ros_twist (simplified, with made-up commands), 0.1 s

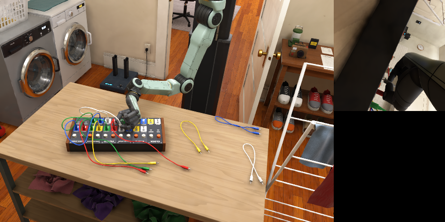R 700 -254 86, 89 -39 -24, 41 91 4, 0, tips 23 43 128, 25 65 131, 8 54 76, -13 52 67. Base. Camera 1662 220 993, -77 -20 -60, -30 95 6

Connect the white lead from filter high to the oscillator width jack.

twist: {linear: {x: 0.001, y: 0.000, z: -0.017}, angular: {x: 0.00, y: 0.00, z: 0.00}}
gripper: {position: 0.000}
thumb: {thumb_x: 0.000, thumb_y: 0.000, thumb_z: 0.000}
index: {index_x: 0.000, index_y: 0.000, index_z: 0.000}
middle: {middle_x: 0.000, middle_y: 0.000, middle_z: 0.000}
ring: {ring_x: 0.000, ring_y: 0.000, ring_z: 0.000}
cmd_vel: {linear: {x: 0.000, y: 0.000}, angular: {z: 0.00}}
